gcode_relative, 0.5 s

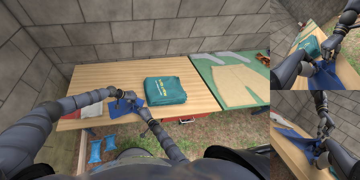R 449 -61 823, 57 30 -77, 68 35 64, 4, tips 15 33 124, 16 61 125, 6 44 74, -10 40 66, -22 39 59. L 494 -28 894, 2 -17 -99, -12 98 -17, 0, tips 14 -38 125, 17 -51 126, 7 -45 63, -10 -43 56, -22 -42 51. Base. Head -5 55. Camera 122 -6 1596, 57 -5 -82, -9 -100 0

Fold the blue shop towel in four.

T1 G91 G1 X1.9 Y-7.2 Z0.0 A0.0 B0.0 C0.0 S4.9
T1 M100 (thumb) 1.1 -0.3 1.0
